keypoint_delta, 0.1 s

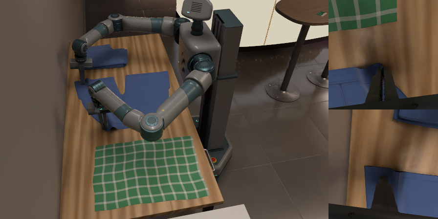R -508 1157 1480, -11 99 -3, 97 11 19, 0. L -315 1156 1097, 0 100 0, -98 0 -19, 5. Base. Camera 1972, 0 68 73, 100 0 0

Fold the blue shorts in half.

R504504502497500499506500501 L503500501506500500498500498 B500500500
